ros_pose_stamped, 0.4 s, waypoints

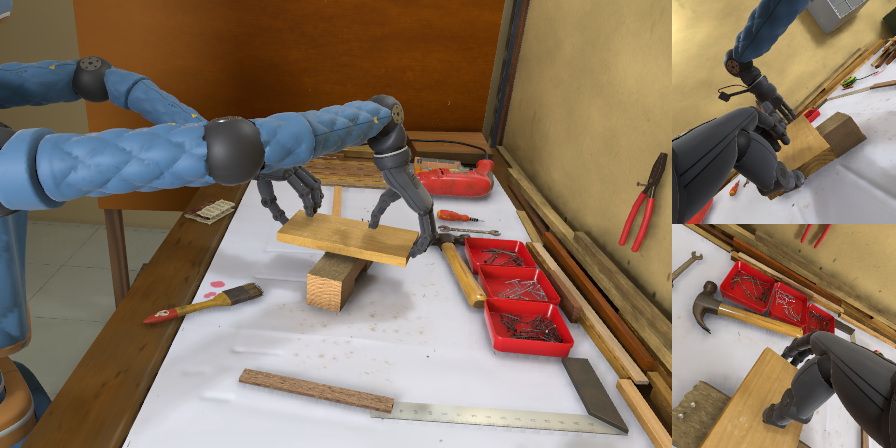R 685 -496 105, -13 26 -96, 42 -86 -29, 73, tips 17 2 124, 28 91 125, 6 92 124, -17 92 121. L 592 -324 107, 24 -51 -83, -35 75 -56, 43, tips 21 -15 124, 26 -75 124, 6 -75 124, -15 -76 121. Camera -58 -1086 553, 64 64 -42, 73 -68 6
right_pose: {position: {x: 0.6852, y: -0.4957, z: 0.1053}, orientation: {x: -0.963, y: -0.226, z: 0.034, w: 0.142}}
right_gripper: {position: 0.0727}
right_thumb: {thumb_x: 0.0167, thumb_y: 0.0024, thumb_z: 0.1236}
right_index: {index_x: 0.0276, index_y: 0.0912, index_z: 0.1245}
right_middle: {middle_x: 0.0056, middle_y: 0.0920, middle_z: 0.1244}
right_ring: {ring_x: -0.0166, ring_y: 0.0916, ring_z: 0.1210}
left_pose: {position: {x: 0.5924, y: -0.3245, z: 0.1065}, orientation: {x: -0.209, y: 0.933, z: -0.286, w: 0.062}}
left_gripper: {position: 0.0431}
left_thumb: {thumb_x: 0.0213, thumb_y: -0.0154, thumb_z: 0.1239}
left_index: {index_x: 0.0261, index_y: -0.0750, index_z: 0.1245}
left_middle: {middle_x: 0.0056, middle_y: -0.0749, middle_z: 0.1241}
left_ring: {ring_x: -0.0152, ring_y: -0.0757, ring_z: 0.1212}

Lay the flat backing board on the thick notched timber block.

right_pose: {position: {x: 0.6859, y: -0.4923, z: 0.0920}, orientation: {x: -0.962, y: -0.228, z: 0.034, w: 0.147}}
right_gripper: {position: 0.0578}
right_thumb: {thumb_x: 0.0169, thumb_y: 0.0024, thumb_z: 0.1236}
right_index: {index_x: 0.0267, index_y: 0.0807, index_z: 0.1248}
right_middle: {middle_x: 0.0056, middle_y: 0.0815, middle_z: 0.1243}
right_ring: {ring_x: -0.0166, ring_y: 0.0879, ring_z: 0.1207}
left_pose: {position: {x: 0.5941, y: -0.3278, z: 0.0953}, orientation: {x: -0.212, y: 0.930, z: -0.294, w: 0.065}}
left_gripper: {position: 0.0191}
left_thumb: {thumb_x: 0.0196, thumb_y: -0.0391, thumb_z: 0.1199}
left_index: {index_x: 0.0258, index_y: -0.0749, index_z: 0.1245}
left_middle: {middle_x: 0.0056, middle_y: -0.0745, middle_z: 0.1242}
left_ring: {ring_x: -0.0155, ring_y: -0.0758, ring_z: 0.1211}
